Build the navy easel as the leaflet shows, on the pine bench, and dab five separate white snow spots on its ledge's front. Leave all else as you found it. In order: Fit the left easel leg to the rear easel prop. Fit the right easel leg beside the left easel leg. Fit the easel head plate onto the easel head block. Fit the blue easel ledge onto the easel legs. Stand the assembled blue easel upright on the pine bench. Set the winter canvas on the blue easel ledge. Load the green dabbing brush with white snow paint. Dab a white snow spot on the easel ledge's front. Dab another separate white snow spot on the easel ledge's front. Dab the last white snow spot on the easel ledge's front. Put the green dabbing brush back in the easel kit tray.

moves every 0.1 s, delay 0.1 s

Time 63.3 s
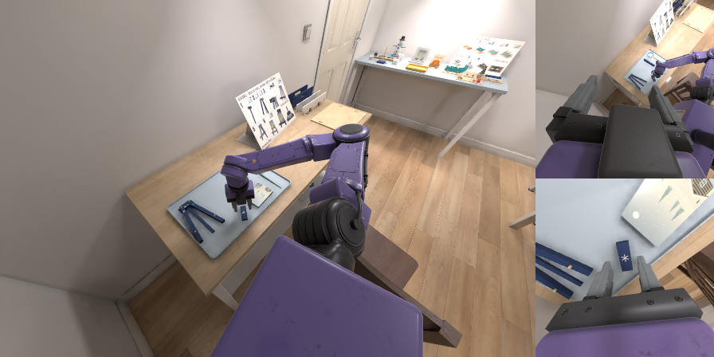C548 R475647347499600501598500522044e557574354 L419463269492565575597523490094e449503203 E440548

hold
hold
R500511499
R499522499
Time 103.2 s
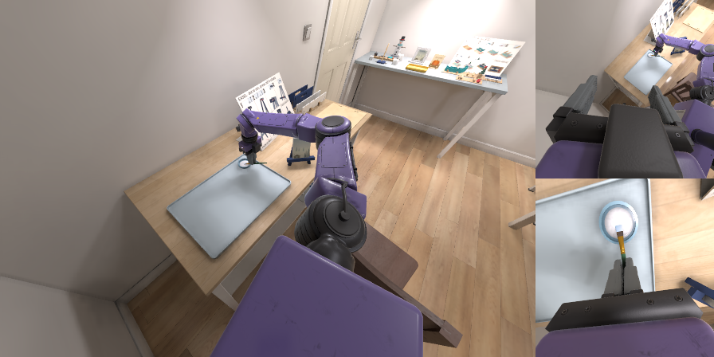C548 R480643409501600500566500575007e545570359 L419463269492565575597523490094e448504203 E440548

R520474493501505502500
R537481487502510503500
R553490482504514503500
R561495479504516504500
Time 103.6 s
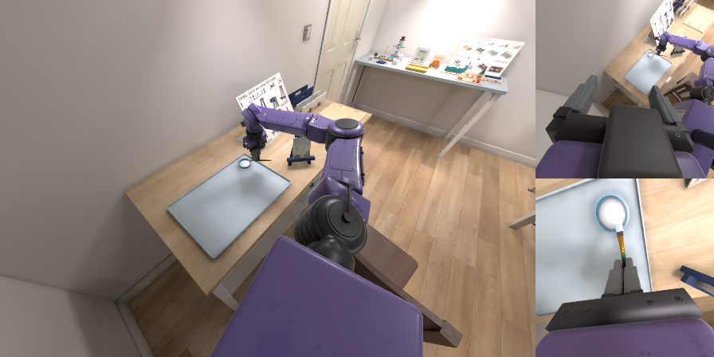C548 R489636406498600503572500569007e557572354 L419463269492565575597523490094e448504203 E440548

R565498477504517504500
R566499477504518504500e560520451
R566499476505518503500
R567499477505518502500
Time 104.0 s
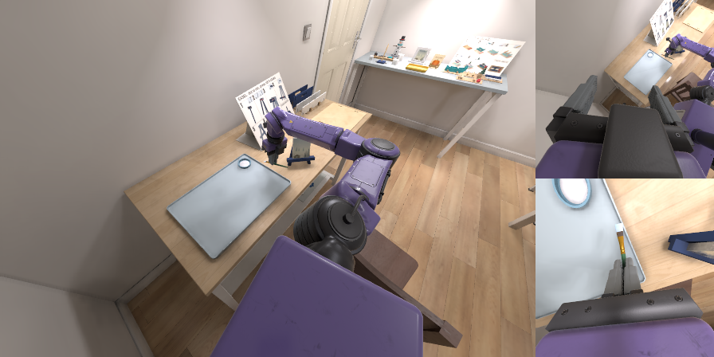C549 R510636399494599508584500554007e577579340 L419464269492566575597523490094e449504203 E440548

R567499478505518502500
R563499481505517502500
R548502493504513501500
R530504505503508501500
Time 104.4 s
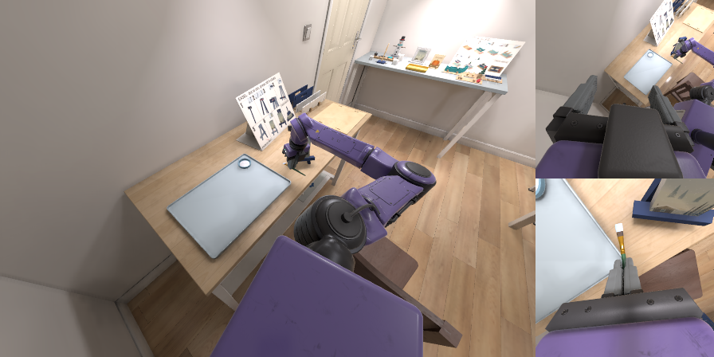C548 R529636394493599515592500538007e589584323 L419463269492565575597523490094e449503203 E440548

R515504510501504500500
hold
hold
hold
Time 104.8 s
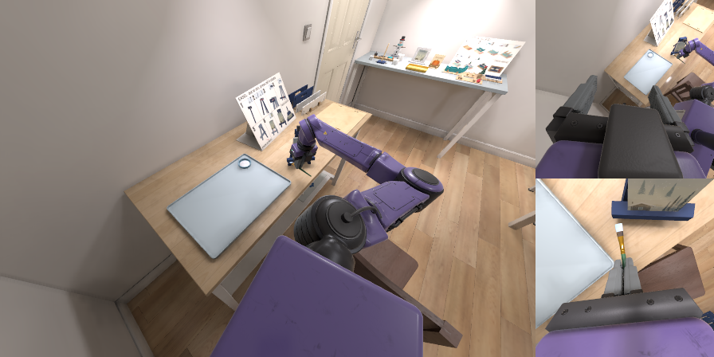C549 R533637396494598516594500535007e590584322 L419464269492566575597523490094e449503203 E440548

hold
hold
R499501502500501500500
R499502504
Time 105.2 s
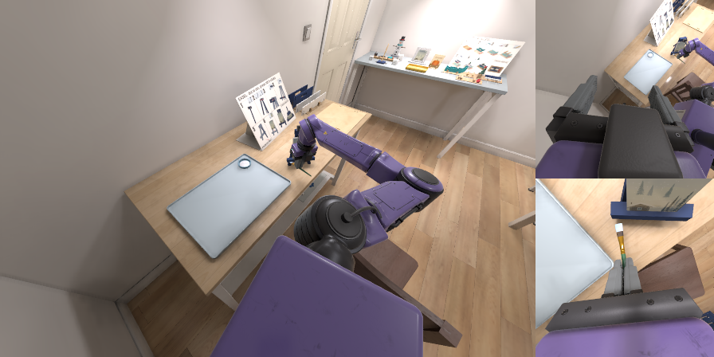C548 R533637396494598517594500535007e589584322 L419463269492565575597523490094e449503203 E440548

R499503506
R499503508
hold
R499500503
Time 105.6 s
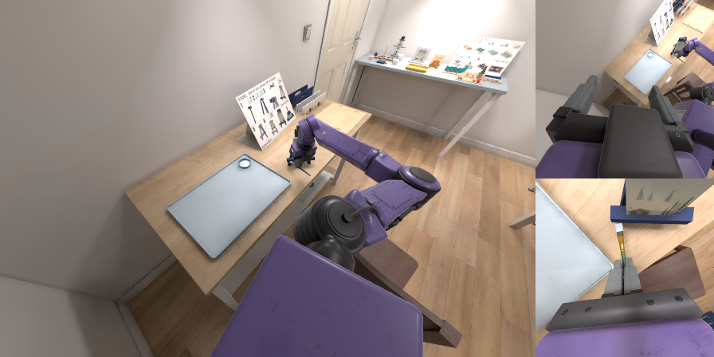C548 R533638398494598516594500534007e588584324 L419463269492565575597523490094e449503203 E440548

R500499498
R502498494
R513498496
R522499500
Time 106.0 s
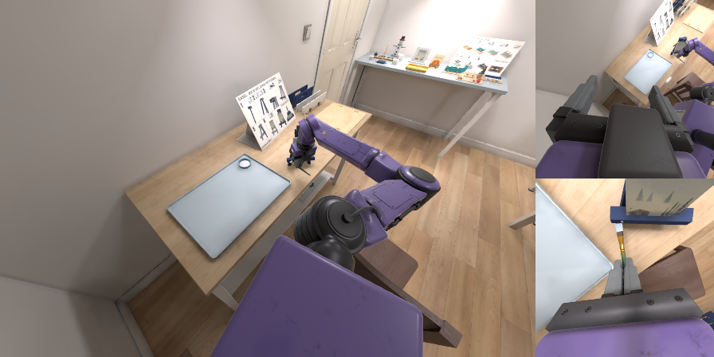C548 R533637397494598517594500534007e589584323 L419463269492565575597523490094e449503203 E440548

R521500505
R513502508
hold
hold
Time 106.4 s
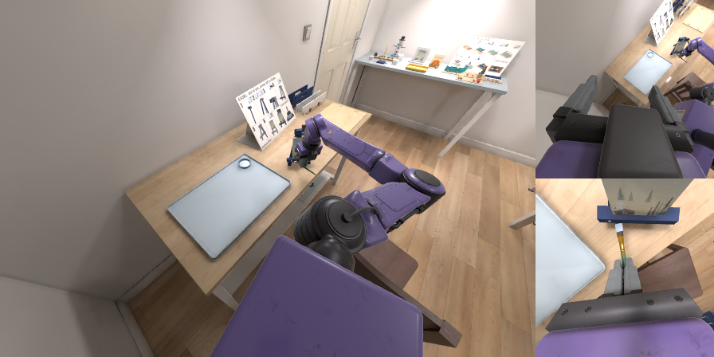C548 R538638399494598516594500534007e590584321 L419463269492565575597523490094e449503203 E440548

R500499498
R503498494
R513498495
R523499500
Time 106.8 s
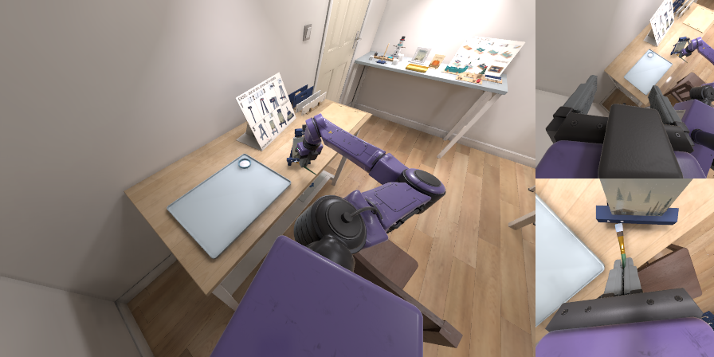C548 R540637398494598517594500534007e591584320 L419463269492565575597523490094e449503203 E440548

R521501505
R513502508
R504502507
R501500504
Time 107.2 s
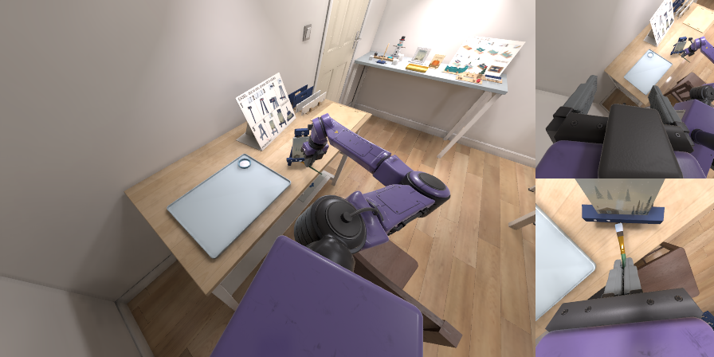C548 R545638400494598516594500534007e591584319 L419463269492565575597523490094e449503203 E440548

R500499498
R503498494
R513498495
R522499500
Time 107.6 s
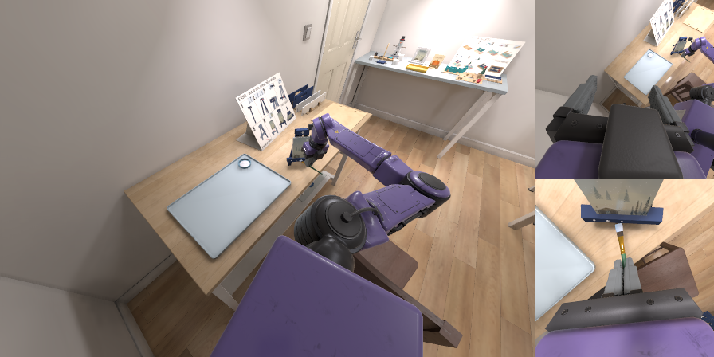C548 R546637399494598517594500534007e592584318 L419463269492565575597523490094e449503203 E440548

R521501505
R513502508
R505501507
R501500504
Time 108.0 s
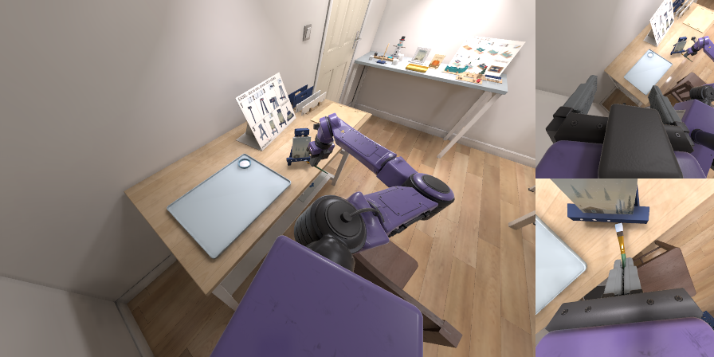C548 R551638401494598516594500534007e592584317 L419463269492565575597523490094e449503203 E440548

R500499498
R503498494
R513498496
R522499500
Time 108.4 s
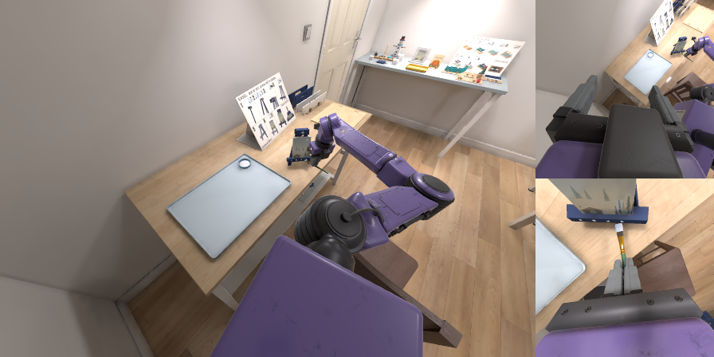C548 R552637400494598517594500534007e592584316 L419463269492565575597523490094e449503203 E440548

R521501505
R513502508
hold
hold
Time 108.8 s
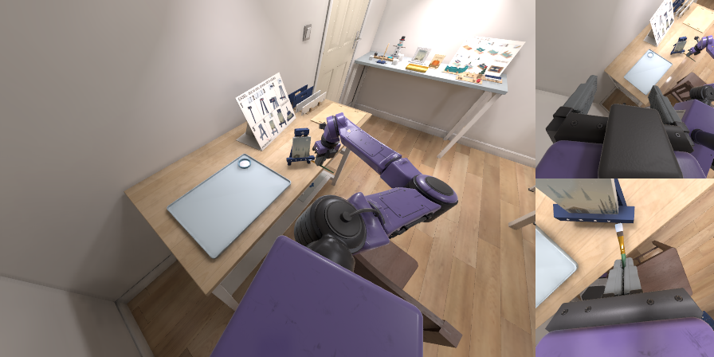C548 R557638402494598516594500534007e592584316 L419463269492565575597523490094e449503203 E440548

R500499498
R499498493
R492498490
R484498490
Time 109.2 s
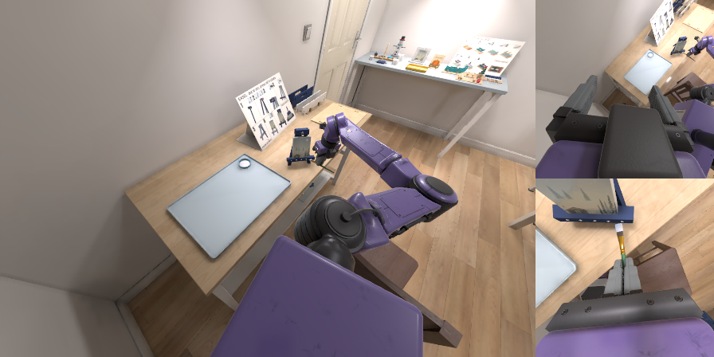C548 R557638401494598517594500534007e593584315 L419463269492565575597523490094e449503203 E440548

R484499493
R489499496
hold
hold
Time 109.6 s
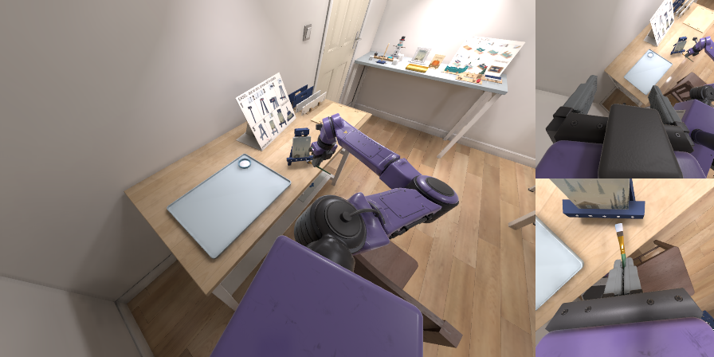C548 R553637399494598517594500534007e593584315 L419464269492565575597523490094e449503203 E440548

hold
R491497491502497501500
R480496484504494502500
R462500486508490503500
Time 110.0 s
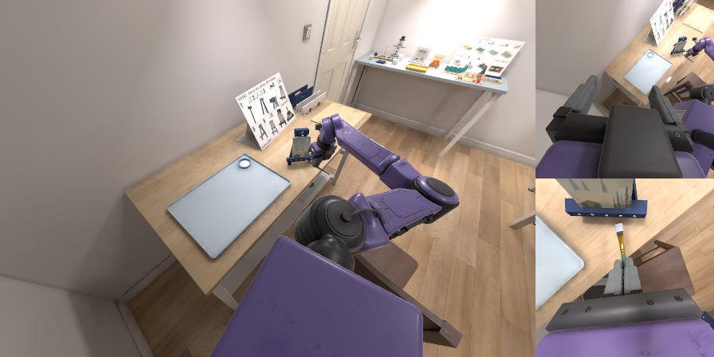C549 R550637397493598518593500536007e593585313 L419463269492566575597523490094e449503203 E440548

R447506493510487505500
R436511500512484506500
R431514504512483508500
R430515505513482508500
